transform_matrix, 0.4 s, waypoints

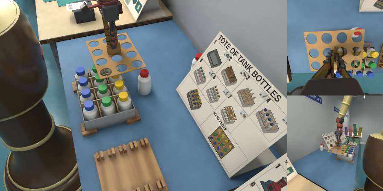R 473 -69 197, 1 0 -100, 3 -100 0, 5. Base. Camera 322 -855 777, 22 63 -75, 94 -34 0
matrix: 0.999 0.030 0.014 0.473 0.030 -1.000 0.003 -0.069 0.014 -0.002 -1.000 0.197; gripper: 0.005
base: 0.000 0.000 0.000

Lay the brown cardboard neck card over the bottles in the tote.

matrix: 1.000 -0.005 0.004 0.401 -0.005 -1.000 -0.001 -0.161 0.004 0.001 -1.000 0.196; gripper: 0.000
